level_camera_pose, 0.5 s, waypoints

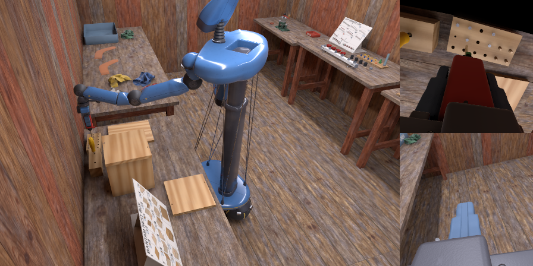R 73 996 2411, -24 27 93, 97 0 24, 0. L -689 1071 1550, 0 100 0, -32 0 95, 46. Base. Camera 1300, 1 60 80, 100 -2 0
R518749853476527593597500524000 L328768637500600500468500595046 B500500500

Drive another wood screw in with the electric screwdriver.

L327769637500600500468500595036
